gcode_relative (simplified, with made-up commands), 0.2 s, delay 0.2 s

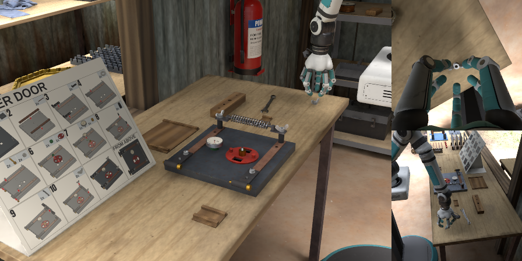R 398 -215 57, 0 1 -100, -99 10 0, 48, tips 0 -32 147, 30 -10 147, 19 26 147, -19 26 146, -30 -10 147. Base. Camera -64 1421 704, 47 -76 -44, -86 -52 -3

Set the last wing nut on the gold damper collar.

G91 G1 X0.0 Y0.0 Z0.0 A0.0 B0.0 C0.0 S48.4
